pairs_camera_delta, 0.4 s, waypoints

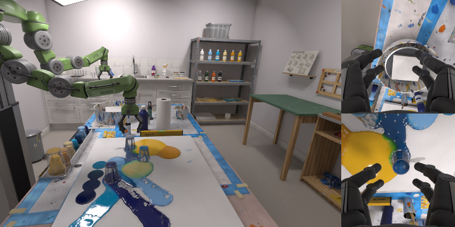R -217 88 1014, -3 95 31, -99 1 -14, 62, tips 19 -39 146, 18 39 146, -18 38 146, -18 -39 146. L -588 -290 1672, -4 95 30, 92 -9 39, 61, tips 18 39 147, 18 -38 147, -18 -38 147, -18 39 147. Base. Camera 559, 3 -95 -31

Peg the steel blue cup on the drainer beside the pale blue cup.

R: position x=-3 y=+17 z=+6 grip=-10 thumb thumb_x=+0 thumb_y=+5 thumb_z=+0 index index_x=+0 index_y=-5 index_z=+0 middle middle_x=+0 middle_y=-5 middle_z=+0 ring ring_x=+0 ring_y=+5 ring_z=+0 | L: position x=+0 y=+0 z=+0 rotation rx=+0.1 ry=+0.0 rz=+0.0 grip=+1 thumb thumb_x=+0 thumb_y=+0 thumb_z=+0 index index_x=+0 index_y=-1 index_z=+0 middle middle_x=+0 middle_y=+0 middle_z=+0 ring ring_x=+0 ring_y=+0 ring_z=+0 | base forward=+0 left=+0 turn_left=+0.0
